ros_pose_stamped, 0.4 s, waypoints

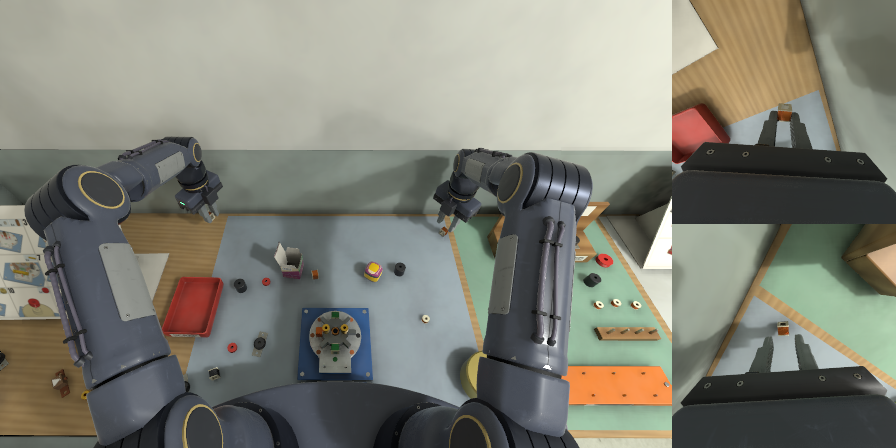R 621 -317 860, 0 0 -100, -78 -63 0, 31. L 622 351 893, 0 0 -100, 88 -47 0, 18. Base. Head 0 52. Camera 50 1 1591, 61 0 -79, 0 -100 0
right_pose: {position: {x: 0.6208, y: -0.3174, z: 0.8597}, orientation: {x: -0.902, y: 0.431, z: 0.000, w: 0.001}}
right_gripper: {position: 0.0307}
left_pose: {position: {x: 0.6223, y: 0.3512, z: 0.8931}, orientation: {x: -0.857, y: -0.515, z: 0.000, w: 0.002}}
left_gripper: {position: 0.0179}
base: {forward: 0.0000, left: 0.0000, turn_left: 0.000}
head: {pan: 0.001, tilt: 0.908}

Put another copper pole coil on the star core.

right_pose: {position: {x: 0.6204, y: -0.3156, z: 0.8228}, orientation: {x: -0.899, y: 0.438, z: -0.001, w: -0.004}}
left_pose: {position: {x: 0.6220, y: 0.3510, z: 0.8933}, orientation: {x: -0.857, y: -0.515, z: 0.000, w: 0.002}}
left_gripper: {position: 0.0099}
